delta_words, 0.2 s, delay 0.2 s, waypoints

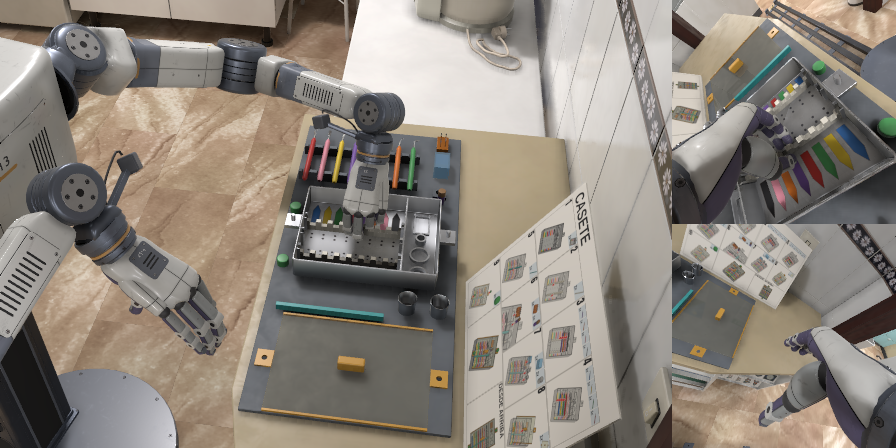R -190 810 637, 0 100 0, 94 0 -33, 96, tips 15 -12 123, 21 106 124, 4 106 125, -13 107 122, -28 104 102. L 57 1045 1048, 1 99 13, 22 -13 97, 13, tips 15 -32 124, 21 -60 124, 4 -60 123, -9 -33 68, -19 -35 61. Base. Camera 1078, 1 71 71, 100 -2 0

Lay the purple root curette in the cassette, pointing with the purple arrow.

R right 0 L up 20 close 1t500500500i500500500m500499501r500500499l501500500 B500500500
